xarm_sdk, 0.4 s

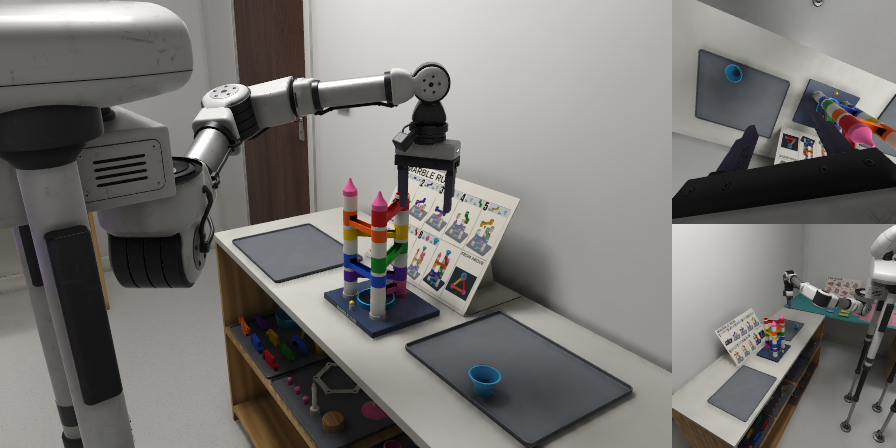R 754 30 329, 0 0 -100, -46 89 0, 76. Base. Camera 47 -677 662, 54 76 -35, 81 -58 -2
arm.set_servo_cartesian([754.1, 30.0, 329.4, 179.8, 0.2, -152.8])
arm.set_gripper_position(584)
base.move(0.0, 0.0, 0.0)

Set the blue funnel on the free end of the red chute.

arm.set_servo_cartesian([752.6, -64.6, 289.3, 179.9, 0.1, -152.8])
base.move(0.1, 0.2, 0.0)
